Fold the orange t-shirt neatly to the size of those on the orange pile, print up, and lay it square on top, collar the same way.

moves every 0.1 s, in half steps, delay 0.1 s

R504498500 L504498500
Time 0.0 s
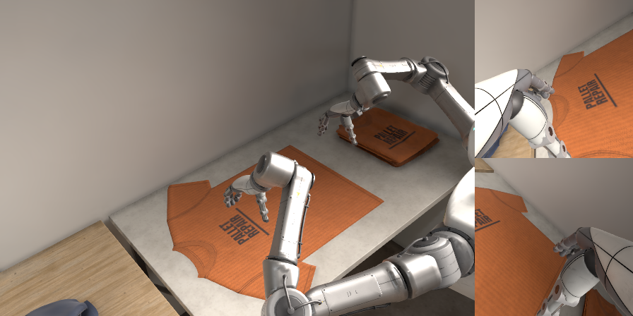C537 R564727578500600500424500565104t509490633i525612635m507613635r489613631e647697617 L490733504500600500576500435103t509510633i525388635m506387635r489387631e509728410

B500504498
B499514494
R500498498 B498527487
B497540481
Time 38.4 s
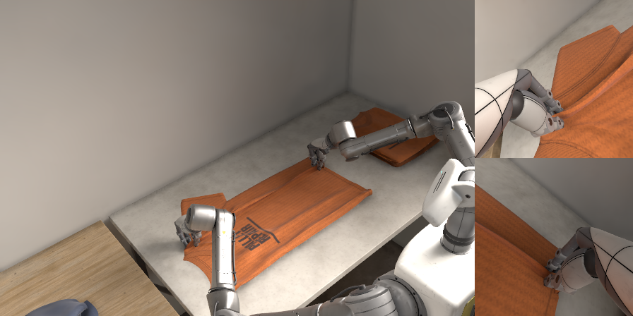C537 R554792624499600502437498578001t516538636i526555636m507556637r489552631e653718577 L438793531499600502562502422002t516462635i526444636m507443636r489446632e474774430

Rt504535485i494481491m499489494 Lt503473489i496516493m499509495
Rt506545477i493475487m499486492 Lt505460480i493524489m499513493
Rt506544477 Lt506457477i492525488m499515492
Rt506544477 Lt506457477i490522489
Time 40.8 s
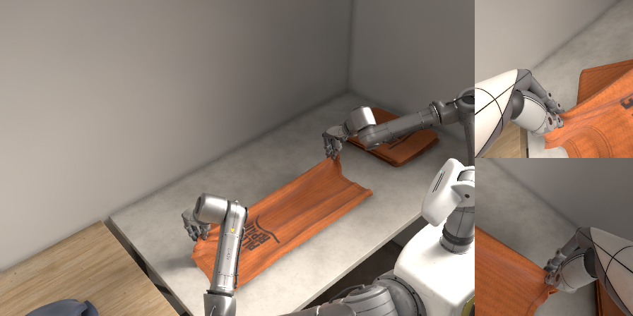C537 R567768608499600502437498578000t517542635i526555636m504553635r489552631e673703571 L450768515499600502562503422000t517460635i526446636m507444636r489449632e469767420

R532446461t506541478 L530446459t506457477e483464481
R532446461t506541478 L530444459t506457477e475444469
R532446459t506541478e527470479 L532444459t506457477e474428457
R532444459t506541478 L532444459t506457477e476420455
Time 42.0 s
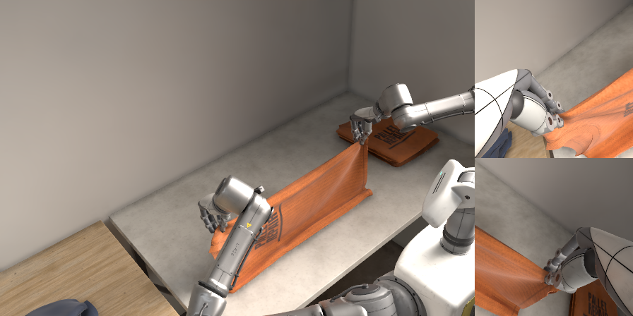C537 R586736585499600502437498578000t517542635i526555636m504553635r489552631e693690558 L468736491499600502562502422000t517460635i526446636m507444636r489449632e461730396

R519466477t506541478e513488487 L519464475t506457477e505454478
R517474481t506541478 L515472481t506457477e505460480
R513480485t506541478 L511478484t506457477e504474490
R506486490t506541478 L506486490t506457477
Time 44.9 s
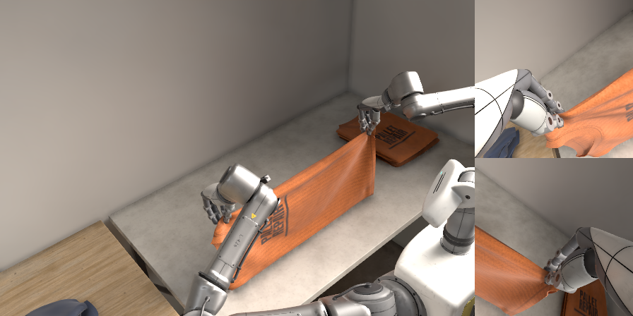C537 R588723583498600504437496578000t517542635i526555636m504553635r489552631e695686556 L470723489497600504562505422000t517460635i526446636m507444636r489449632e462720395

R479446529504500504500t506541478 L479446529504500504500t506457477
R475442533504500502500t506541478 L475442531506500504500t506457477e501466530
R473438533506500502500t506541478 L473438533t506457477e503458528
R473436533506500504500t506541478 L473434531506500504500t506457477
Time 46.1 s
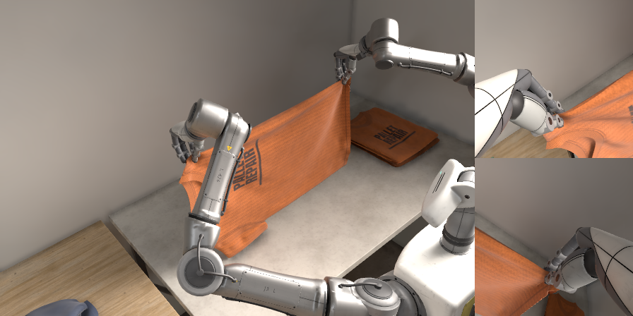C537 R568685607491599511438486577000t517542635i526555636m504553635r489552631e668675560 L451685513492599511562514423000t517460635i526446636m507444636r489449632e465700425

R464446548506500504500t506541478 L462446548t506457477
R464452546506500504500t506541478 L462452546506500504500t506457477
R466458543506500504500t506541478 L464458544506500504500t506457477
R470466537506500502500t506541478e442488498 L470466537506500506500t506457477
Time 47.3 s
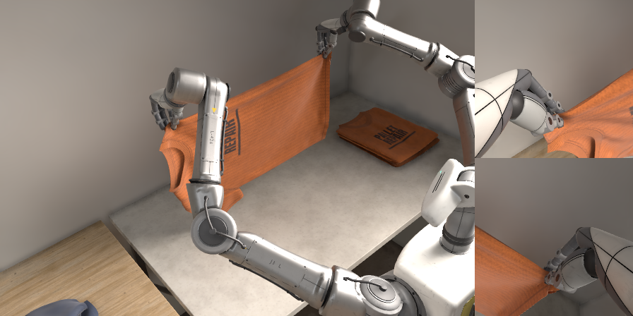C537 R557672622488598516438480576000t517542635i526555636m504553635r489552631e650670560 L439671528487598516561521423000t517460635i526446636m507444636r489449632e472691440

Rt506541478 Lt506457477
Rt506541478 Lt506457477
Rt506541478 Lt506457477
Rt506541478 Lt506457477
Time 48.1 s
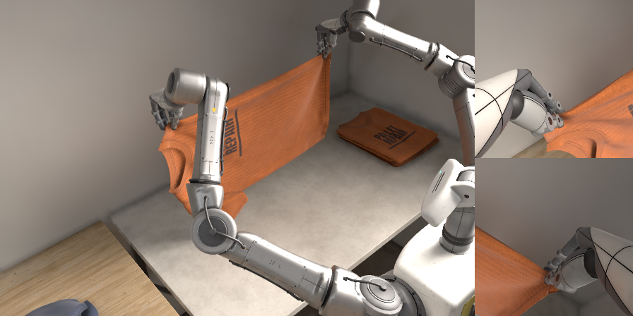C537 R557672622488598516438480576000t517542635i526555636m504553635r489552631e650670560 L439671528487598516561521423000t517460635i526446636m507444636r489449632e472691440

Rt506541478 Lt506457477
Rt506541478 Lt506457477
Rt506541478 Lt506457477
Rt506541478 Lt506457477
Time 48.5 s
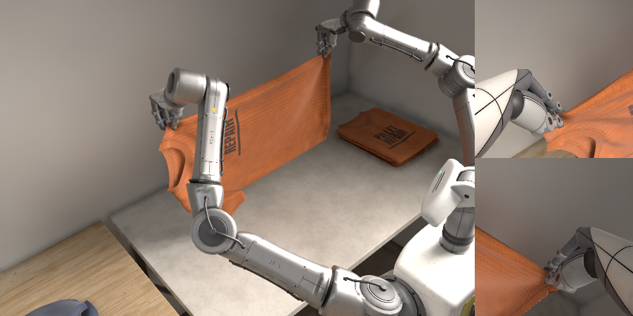C537 R557672622488598516438480576000t517542635i526555636m504553635r489552631e650670560 L439671528487598516561521423000t517460635i526446636m507444636r489449632e472691440

Rt506541478 Lt506457477
Rt506541478 Lt506457477
Rt506541478 Lt506457477
Rt506541478 Lt506457477
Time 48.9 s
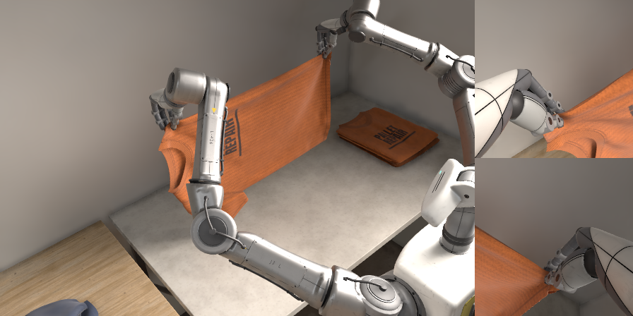C537 R557672622488598516438480576000t517542635i526555636m504553635r489552631e650670560 L439671528487598516561521423000t517460635i526446636m507444636r489449632e472691440

Rt506541478 Lt506457477
Rt506541478 Lt506457477
Rt506541478 Lt506457477
Rt506541478 Lt506457477
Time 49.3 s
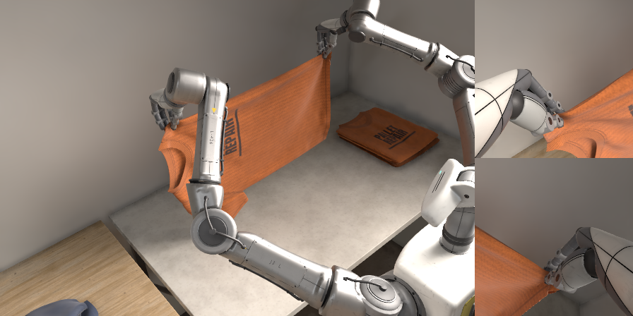C537 R557672622488598516438480576000t517542635i526555636m504553635r489552631e650670560 L439671528487598516561521423000t517460635i526446636m507444636r489449632e472691440

Rt506541478 Lt506457477
Rt506541478 Lt506457477
Rt506541478 Lt506457477
Rt506541478 Lt506457477
Rt506541478 Lt506457477
Rt506541478 Lt506457477
Rt506541478 Lt506457477
Rt506541478 Lt506457477
Rt506541478 Lt506457477
R500492500t506541478 L500492500t506457477
R496482506502500502500t506541478 L494482506502500502500t506457477
R489470512504500504500t506541478 L491472512504500502500t506457477
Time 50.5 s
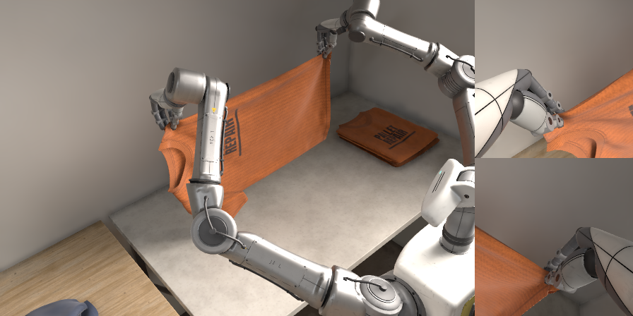C537 R556671622488598516438480576000t517542635i526555636m504553635r489552631e648670560 L439671528487598516561521423000t517460635i526446636m507444636r489449632e473690441

R489464514506500504500t506541478 L489464514504500502500t506457477
R492464510t506541478 L492464510504500504500t506457477
R498470502t506541478 L500470502t506457477
R506482490t506541478 L508482490t506457477
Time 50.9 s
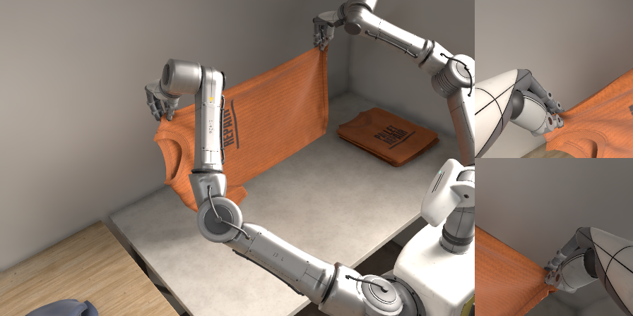C537 R554664625486597518439477576000t517542635i526555636m504553635r489552631e642668559 L436664531485597519560524424000t517460635i526446636m507444636r489449632e477685445

R517498479500500500500t506541478 L517496479498500498500t506457477
R525512471496500498500t506541478 L523512469496500496500t506457477
R532522465494502496500t506541478 L528522463494500496500t506457477
R532530459492500494500t506541478e538502502 L532530459492500494500t506457477e479520467
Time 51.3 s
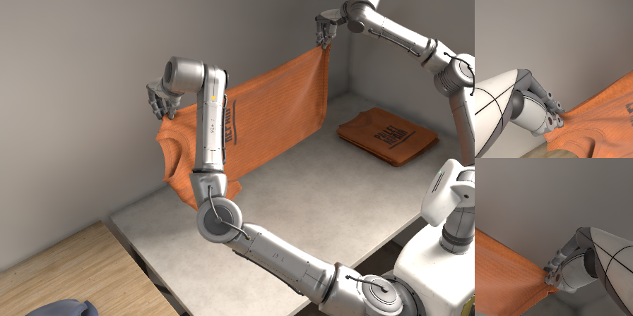C537 R557665621487598517439478576000t517542635i526555636m504553635r489552631e649669559 L440665527487598517561522424000t517460635i526446636m507444636r489449632e474688441

R534534455490500492500t506541478 L534534455492500494500t506457477
R536536454490500494500t506541478 L536536454492500494500t506457477
R536538456490500494500t506541478 L534540453492500492500t506457477
R536542458492500494500t506541478 L534544457490500492500t506457477e484512453
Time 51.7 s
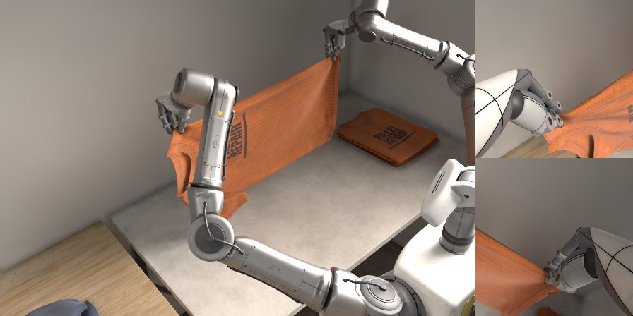C537 R565673612491599512438485577000t517542635i526555636m504553635r489552631e660670559 L447672518490599512562516423000t517460635i526446636m507444636r489449632e469693432

R532548459490500494500t506541478 L532548459490500492500t506457477e486506449
R532550459490500494500t506541478 L532548459490500492500t506457477e488508449
R530552463490500494500t506541478 L530552461490500492500t506457477e490508450
R530552465490498492500t506541478 L528554463490500492500t506457477e490512452
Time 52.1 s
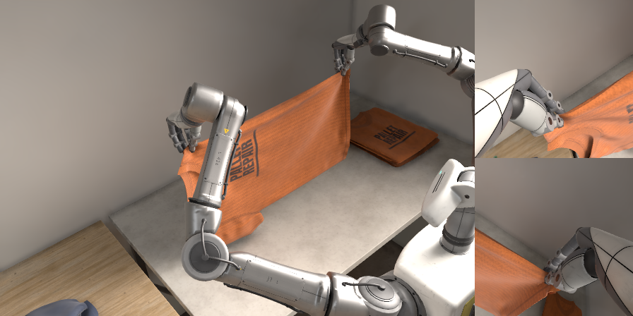C537 R571683604496600506438492578000t517542635i526555636m504553635r489552631e669673559 L454683510495600506563508422000t517460635i526446636m507444636r489449632e466694420

R528554465490498492500t506541478 L528554463492500492500t506457477e490518460
R530552463492500494500t506541478 L528552463492500492500t506457477e492520464
R530548461492500494500t506541478 L530548461490500494500t506457477
R532540461490500494500t506541478 L534542459490500494500t506457477
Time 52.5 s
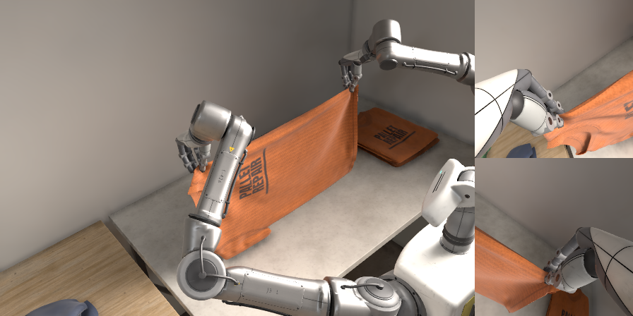C537 R577695596501600501437500578000t517542635i526555636m504553635r489552631e676676559 L459695502500600500563500422000t517460635i526446636m507444636r489449632e465698411

R534536459490500494500t506541478 L534538457492500492500t506457477
R534536457490500494500t506541478 L534536457492502492500t506457477
R534536457490500494500t506541478 L534536455490502492500t506457477
R534536459490500494500t506541478e526504491 L532536457490500494500t506457477
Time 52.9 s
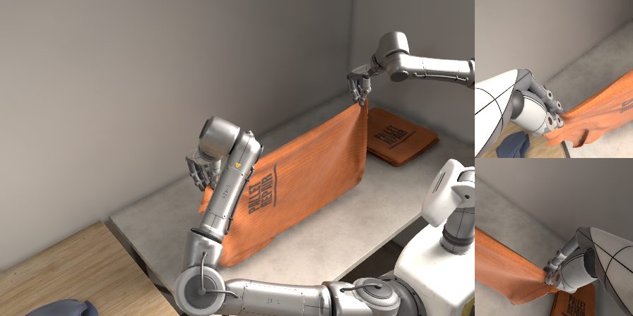C537 R584703587505600494438508578000t517542635i526555636m504553635r489552631e683679558 L467703494505600495562493422000t517460635i526446636m507444636r489449632e464700402

R534538459492500494500t506541478 L532538459490500494500t506457477
R534540459492500494500t506541478 L532540459492500492500t506457477
R532544461490500492500t506541478 L532544459492500492500t506457477
R528544463490500492500t506541478 L530546463490500494500t506457477
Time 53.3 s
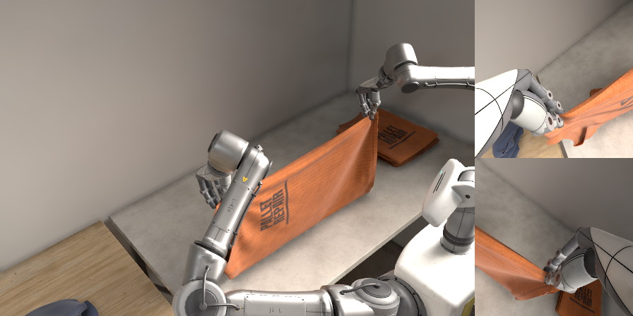C537 R591712579510599489438515577000t517542635i526555636m504553635r489552631e690681556 L473712485510599489562485423000t517460635i526446636m507444636r489449632e465701394

R525544467490500494500t506541478 L525546467490500494500t506457477
R525544469492500494500t506541478 L523544469492500492500t506457477
R523540473492500494500t506541478 L523538473492500492500t506457477
R519534477492500494500t506541478 L519532477492500494500t506457477
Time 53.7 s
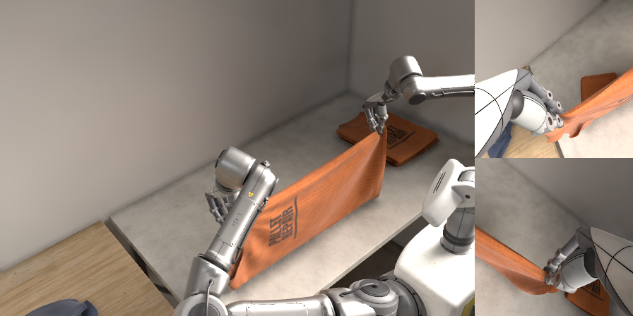C537 R597722572515597483439523576000t517542635i526555636m504553635r489552631e694683555 L479722478514597483561478424000t517460635i526446636m507444636r489449632e466703388

R513526483490500494500t506541478 L515528483490500494500t506457477
R509518488492500494500t506541478 L509520488492500494500t506457477
R504508494t506541478 L504508494t506457477
Rt506541478 Lt506457477
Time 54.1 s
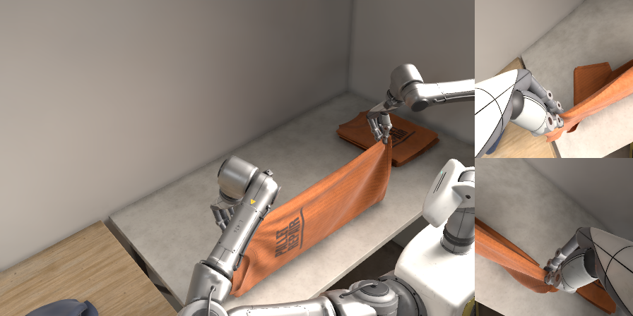C537 R599727569519596477440529575000t517542635i526555636m504553635r489552631e694684555 L482727475519596477560471425000t517460635i526446636m507444636r489449632e466704386

R504498498t506541478 Lt506457477
Rt506541478 Lt506457477
Rt506541478 Lt506457477
Rt506541478 Lt506457477
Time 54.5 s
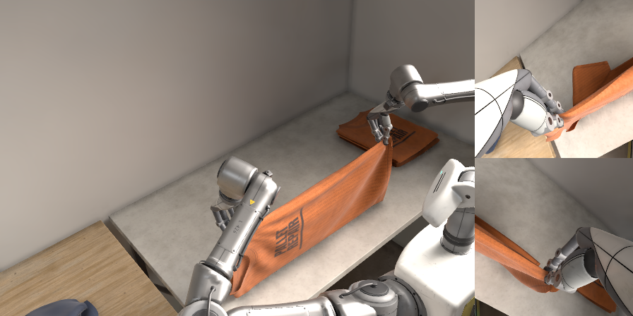C537 R599727569519596477440529575000t517542635i526555636m504553635r489552631e694684555 L482727475519596477560471425000t517460635i526446636m507444636r489449632e466704386

Rt506541478 Lt506457477
Rt506541478 Lt506457477
Rt506541478 Lt506457477
Rt506541478 Lt506457477
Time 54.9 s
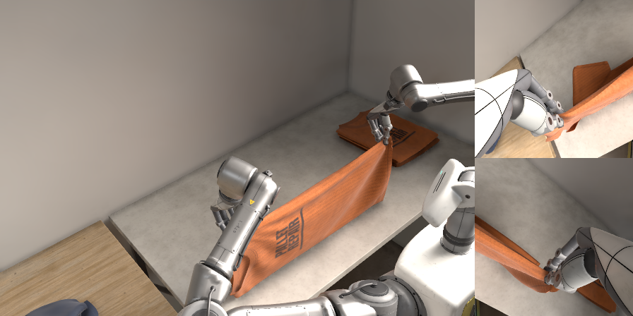C537 R599727569519596477441529575000t517542635i526555636m504553635r489552631e694684555 L482727475519596477560471425000t517460635i526446636m507444636r489449632e466704386

Rt506541478 Lt506457477
Rt506541478 Lt506457477
Rt506541478 Lt506457477
Rt506541478 Lt506457477
Rt506541478 Lt506457477
Rt506541478 Lt506457477
Rt506541478 Lt506457477
R500504500t506541478 L500504498t506457477
R498514502t506541478 L498514502t506457477
R496522506t506541478 L494522506t506457477
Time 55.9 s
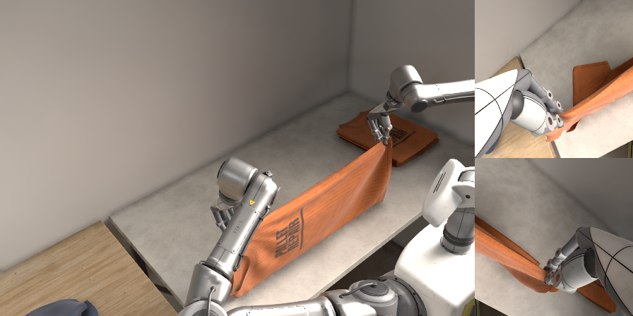C537 R599729569519596477441530575000t517542635i526555636m504553635r489552631e694684555 L481728475518596477560471425000t517460635i526446636m507444636r489449632e466704386

R491524512498500500500t506541478 L491526512498500498500t506457477
R487526515t506541478 L487526517t506457477
R485526521498500498500t506541478 L483526521t506457477
R481524525t506541478e475498513 L479524525498500500500t506457477
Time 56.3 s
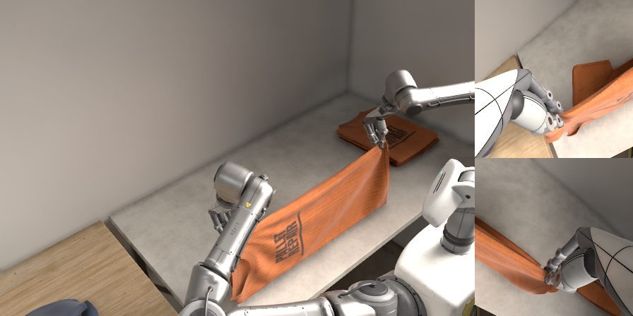C537 R596734573520595476441531574000t517542635i526555636m504553635r489552631e691686558 L478734479520595476559469426000t517460635i526446636m507444636r489449632e464707389

R477522529t506541478 L477522531t506457477
R474522535500500500500t506541478 L472524535498500500500t506457477
R470528539498500498500t506541478 L470526539t506457477
R468534541t506541478 L468532541500500498500t506457477
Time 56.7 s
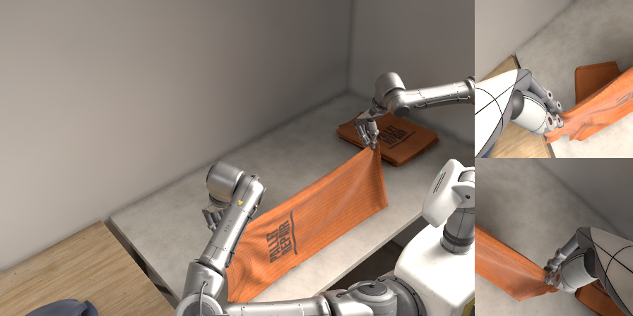C537 R590740580521594475441533574000t517542635i526555636m504553635r489552631e684686561 L472740486520595475559468426000t517460635i526446636m507444636r489449632e462712396

R468538541t506541478 L466538541t506457477
R470542537500500500500t506541478 L468542541500500500500t506457477
R472546537t506541478 L470546539498500500500t506457477
R474550535498500500500t506541478 L472550535t506457477
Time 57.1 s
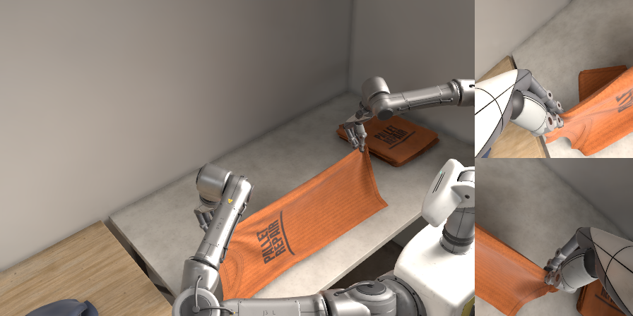C537 R583749588522594474441534574000t517542635i526555636m504553635r489552631e676690566 L465749495522594474559466427000t517460635i526446636m507444636r489449632e461718404

R475552533t506541478 L473554533t506457477
R477550529500500500500t506541478e463518518 L477550529500500500500t506457477e501524528
R481548525t506541478 L479548525t506457477
R485540519500500500500t506541478 L483540521500500500500t506457477
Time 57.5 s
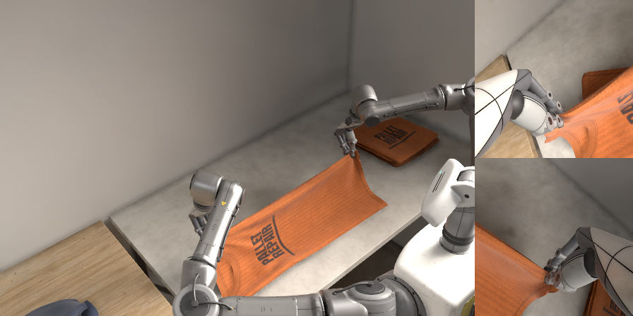C537 R578760595523593473442536573000t517542635i526555636m504553635r489552631e669694570 L460760502522594473558465427000t517460635i526446636m507444636r489449632e460723409

R489534516t506541478 L487534517498500500500t506457477
R494520510500500500500t506541478 L494518510t506457477
Rt506541478 L498506502500500500500t506457477
Rt506541478 Lt506457477
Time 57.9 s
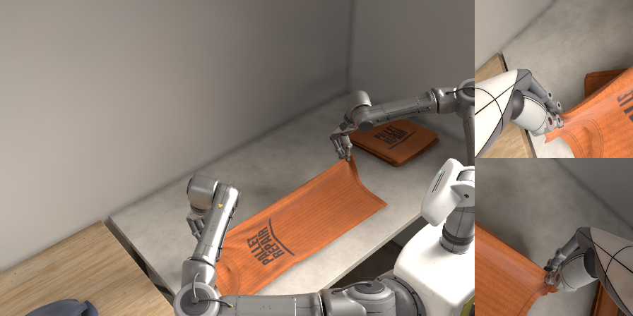C537 R576765598523593472442536573000t517542635i526555636m504553635r489552631e667696571 L458765505523593472558464427000t517460635i526446636m507444636r489449632e460726412

Rt506541478 Lt506457477
Rt506541478 Lt506457477
Rt506541478 Lt506457477
Rt506541478 Lt506457477
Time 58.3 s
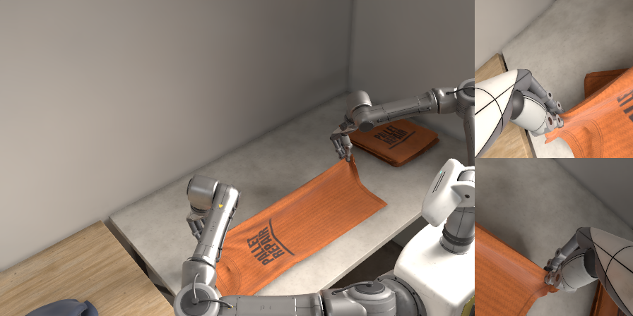C537 R576765597523593472442536573000t517542635i526555636m504553635r489552631e667696571 L458765505523593472558464427000t517460635i526446636m507444636r489449632e460726412

Rt506541478 Lt506457477
Rt506541478 Lt506457477
Rt506541478 Lt506457477
Rt506541478 Lt506457477
Rt506541478 Lt506457477
Rt506541478 Lt506457477
R500500500t506541478 Lt506457477
R498506502498500498500t506541478 L498506504t506457477
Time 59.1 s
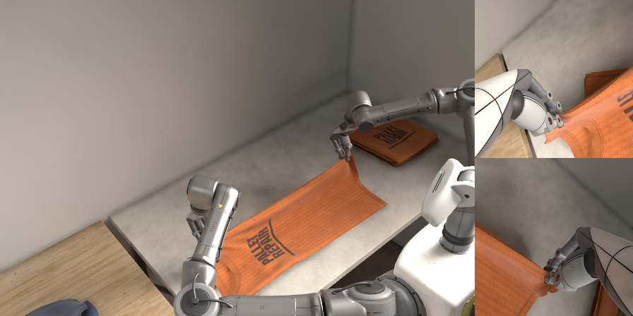C537 R576765598523593472442536573000t517542635i526555636m504553635r489552631e667696571 L458765504523593472558464427000t517460635i526446636m507444636r489449632e460726412

R494514506496500498500t506541478 L494516510498500498500t506457477
R489522514496500498500t506541478 L489522514496500496500t506457477
R485526519498500498500t506541478 L485524517496500498500t506457477
R483524521498500498500t506541478 L483524521496500498500t506457477
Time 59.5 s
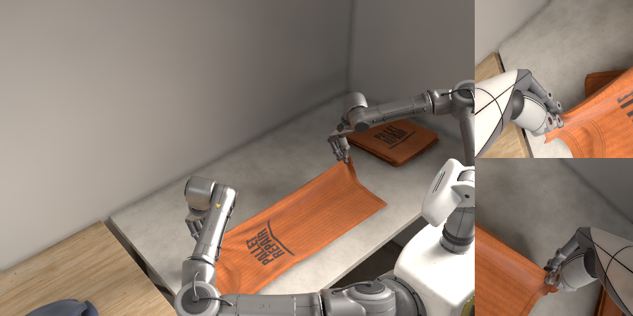C537 R574770600525592470442539572000t517542635i526555636m504553635r489552631e662699573 L455769507525592470557461428000t517460635i526446636m507444636r489449632e460728416

R481522525498500498500t506541478 L481524525t506457477
R479522527498500498500t506541478 L479522527498500498500t506457477
R477522529498500498500t506541478 L477522529498500498500t506457477
R477524529496500498500t506541478e450520508 L477524531498500498500t506457477
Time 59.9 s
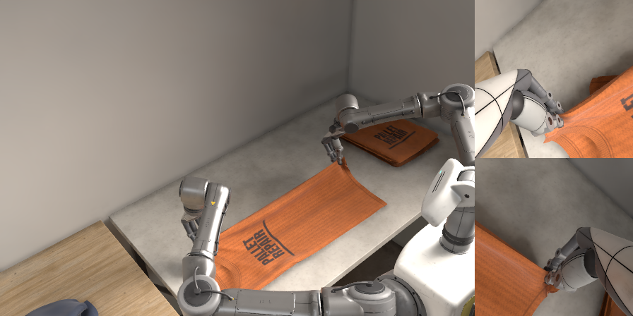C537 R569775606526591468443542571000t517542635i526555636m504553635r489552631e654702575 L451775513527591468557458429000t517460635i526446636m507444636r489449632e461731423

R479526529496500498500t506541478e450518506 L479526529498500500500t506457477
R479526527498500498500t506541478 L479526527496500500500t506457477
R481528525500500498500t506541478 L479526525496500498500t506457477
R483528523498500498500t506541478 L481528523t506457477
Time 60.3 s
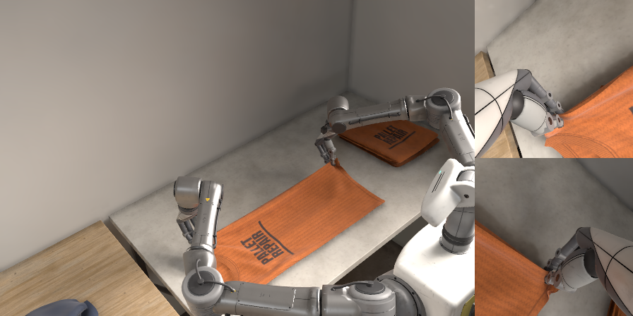C537 R564781612528589465444545570000t517542635i526555636m504553635r489552631e645706576 L446781520528589465556455430000t517460635i526446636m507444636r489449632e463734432

R485528521498500498500t506541478 L483528521498500500500t506457477
R485526517498500498500t506541478 L485526517498500500500t506457477
R487524515498500498500t506541478 L489522516498500498500t506457477
R489518512498500498500t506541478 L489518514498500498500t506457477
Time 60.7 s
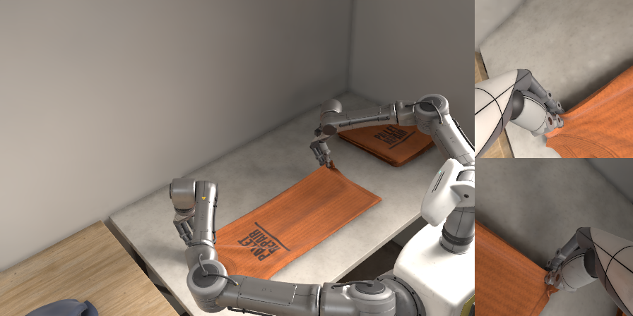C537 R561787616530588463445548569000t517542635i526555636m504553635r489552631e638711576 L442786524530588463555453431000t517460635i526446636m507444636r489449632e465736439

R492514510498500498500t506541478 L491514512496500498500t506457477
R494508508498500498500t506541478 L496510508t506457477
R498504506498500498500t506541478 L496504504498500498500t506457477
R500500502t506541478 L498500502t506457477
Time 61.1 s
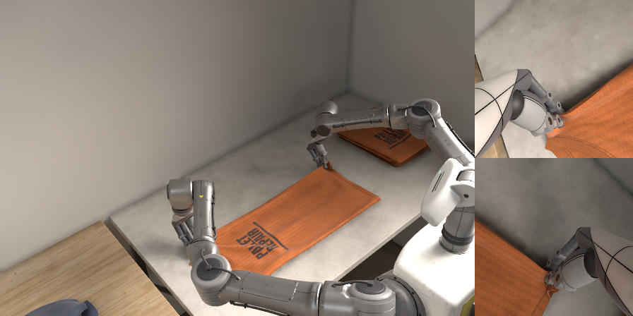C537 R559789619531587461446550568000t517542635i526555636m504553635r489552631e633714576 L441789526531587461554450432000t517460635i526446636m507444636r489449632e467737443

Rt506541478 Lt506457477
Rt506541478 L502498498500500502500t506457477
Rt506541478 Lt506457477
Rt506541478 Lt506457477
